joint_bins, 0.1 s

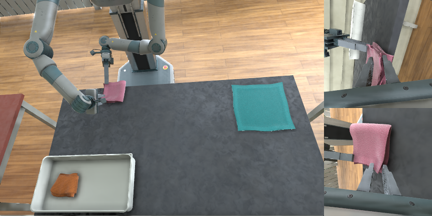R joints 70 16 -95 59 -77 96 -42, 566 -119 41, -57 0 -82, 82 -9 -57, 25. L joints 27 2 -98 102 -43 -103 -161, 448 -111 32, 93 0 -37, -35 -33 -88, 26. Torso joints 798. Base. Camera 1167 357 1056, -45 -11 -89, 0 99 -12

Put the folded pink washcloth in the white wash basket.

129 123 128 116 128 130 121 49 127 128 127 129 127 126 127 52 128 128 128 128
